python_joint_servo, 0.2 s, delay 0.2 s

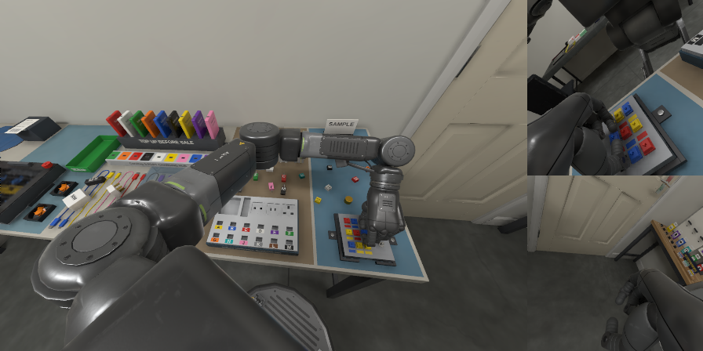R joints 102 107 -89 129 71 -65 37, 360 -458 123, 0 0 -100, 98 -20 0, 10, tips 18 29 107, 18 65 108, 7 43 74, -10 40 66, -21 39 59. L joints 81 12 -84 75 120 -90 -92, 390 -34 22, -12 -6 -99, 89 44 -14, 4, tips 18 -33 107, 19 -59 108, 7 -44 68, -10 -42 60, -21 -40 55. Torso joints 220. Base. Head 37 46. Camera 111 46 501, 47 42 -77, 60 -80 -7
right.servo_j([1.773, 1.863, -1.551, 2.245, 1.236, -1.139, 0.652])
right.gripper.move(0.010)
right.move_thumb(0.018, 0.029, 0.107)
right.move_index(0.018, 0.065, 0.108)
right.move_middle(0.007, 0.043, 0.074)
right.move_ring(-0.010, 0.040, 0.066)
right.move_little(-0.021, 0.039, 0.059)
left.servo_j([1.422, 0.209, -1.468, 1.313, 2.098, -1.567, -1.600])
left.gripper.move(0.004)
left.move_thumb(0.018, -0.033, 0.107)
left.move_index(0.019, -0.059, 0.108)
left.move_middle(0.007, -0.044, 0.068)
left.move_ring(-0.010, -0.042, 0.060)
left.move_little(-0.021, -0.040, 0.055)
torso.move(0.220)
base.move(0.000, 0.000, 0.000)
head.move(0.650, 0.799)

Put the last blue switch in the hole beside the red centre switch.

right.servo_j([1.773, 1.863, -1.551, 2.244, 1.236, -1.138, 0.651])
right.gripper.move(0.011)
right.move_index(0.017, 0.064, 0.108)
right.move_middle(0.007, 0.044, 0.074)
right.move_ring(-0.010, 0.041, 0.066)
left.servo_j([1.417, 0.209, -1.470, 1.311, 2.094, -1.564, -1.603])
left.gripper.move(0.001)
left.move_thumb(0.018, -0.034, 0.106)
left.move_index(0.019, -0.055, 0.106)
left.move_middle(0.007, -0.044, 0.067)
left.move_ring(-0.010, -0.041, 0.060)
left.move_little(-0.021, -0.040, 0.054)
